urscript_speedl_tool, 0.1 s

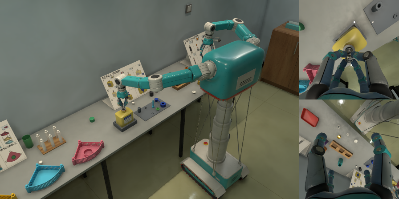R 451 1014 2010, -1 100 -1, -80 -1 -60, 126, tips 0 -73 123, 72 0 123, 0 72 123, -72 0 123. L -231 1192 1551, -2 100 0, 67 1 74, 17, tips 0 15 123, 15 0 123, 0 -15 123, -15 0 123. Base. Camera 1396, -2 60 80, 100 3 0

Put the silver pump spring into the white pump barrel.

speedl(in_tool([0.000, 0.000, 0.000, 0.00, 0.00, 0.00]), a=5) # right
rq_move(0) # right
set_thumb([0.000, 0.000, 0.000]) # right
set_index([0.000, 0.000, 0.000]) # right
set_middle([0.000, 0.000, 0.000]) # right
set_ring([0.000, 0.000, 0.000]) # right
speedl(in_tool([0.003, -0.003, 0.039, 0.00, 0.00, 0.00]), a=5) # left
rq_move(250) # left
set_thumb([0.000, 0.000, 0.000]) # left
set_index([0.000, 0.000, 0.000]) # left
set_middle([0.000, 0.000, 0.000]) # left
set_ring([0.000, 0.000, 0.000]) # left
set_base([0.000, 0.000, 0.00])
